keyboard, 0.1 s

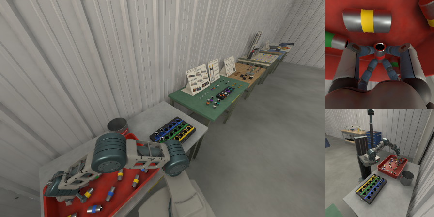R -498 727 194, -39 90 19, -89 -31 -34, 34, tips 0 -30 157, 31 0 158, 0 23 155, -23 0 155. Base. Camera 1561, 0 63 78, 100 0 0

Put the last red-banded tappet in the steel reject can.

> a1 r5 x16
